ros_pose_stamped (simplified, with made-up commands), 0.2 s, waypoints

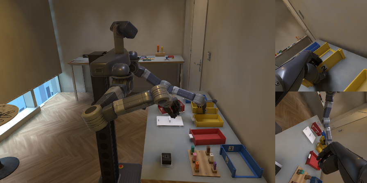R 363 -314 1092, 42 14 -90, -4 99 13, 0, tips 12 39 121, 24 49 125, 4 51 125, -12 51 122, -28 53 109. L 646 190 872, 21 25 -95, -22 -93 -29, 17, tips 15 -30 124, 21 -63 125, 4 -60 125, -13 -63 121, -28 -63 109. Base. Camera 291 -1188 1570, -12 92 -36, 99 11 -4
right_pose: {position: {x: 0.3626, y: -0.3137, z: 1.0918}, orientation: {x: -0.006, y: 0.974, z: 0.068, w: 0.217}}
right_gripper: {position: 0.0000}
right_thumb: {thumb_x: 0.0120, thumb_y: 0.0389, thumb_z: 0.1212}
right_index: {index_x: 0.0235, index_y: 0.0493, index_z: 0.1249}
right_middle: {middle_x: 0.0036, middle_y: 0.0509, middle_z: 0.1255}
right_ring: {ring_x: -0.0123, ring_y: 0.0511, ring_z: 0.1217}
right_little: {little_x: -0.0277, little_y: 0.0534, little_z: 0.1093}
left_pose: {position: {x: 0.6461, y: 0.1904, z: 0.8716}, orientation: {x: -0.978, y: 0.126, z: -0.087, w: 0.139}}
left_gripper: {position: 0.0166}
left_thumb: {thumb_x: 0.0153, thumb_y: -0.0300, thumb_z: 0.1242}
left_index: {index_x: 0.0210, index_y: -0.0627, index_z: 0.1252}
left_middle: {middle_x: 0.0039, middle_y: -0.0605, middle_z: 0.1253}
left_ring: {ring_x: -0.0126, ring_y: -0.0628, ring_z: 0.1212}
left_little: {little_x: -0.0278, little_y: -0.0629, little_z: 0.1090}
base: {forward: 0.0000, left: 0.0000, turn_left: 0.000}

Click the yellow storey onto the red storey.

right_pose: {position: {x: 0.3625, y: -0.3135, z: 1.0919}, orientation: {x: -0.006, y: 0.974, z: 0.068, w: 0.217}}
right_gripper: {position: 0.0006}
right_thumb: {thumb_x: 0.0130, thumb_y: 0.0449, thumb_z: 0.1202}
right_index: {index_x: 0.0225, index_y: 0.0463, index_z: 0.1239}
right_middle: {middle_x: 0.0036, middle_y: 0.0479, middle_z: 0.1245}
right_ring: {ring_x: -0.0131, ring_y: 0.0509, ring_z: 0.1218}
right_little: {little_x: -0.0276, little_y: 0.0534, little_z: 0.1093}
left_pose: {position: {x: 0.6460, y: 0.1899, z: 0.8686}, orientation: {x: -0.978, y: 0.126, z: -0.088, w: 0.139}}
left_gripper: {position: 0.0093}
left_thumb: {thumb_x: 0.0153, thumb_y: -0.0340, thumb_z: 0.1242}
left_index: {index_x: 0.0210, index_y: -0.0587, index_z: 0.1252}
left_middle: {middle_x: 0.0039, middle_y: -0.0555, middle_z: 0.1253}
left_ring: {ring_x: -0.0126, ring_y: -0.0588, ring_z: 0.1212}
left_little: {little_x: -0.0278, little_y: -0.0579, little_z: 0.1090}
base: {forward: -0.0001, left: 0.0001, turn_left: 0.000}
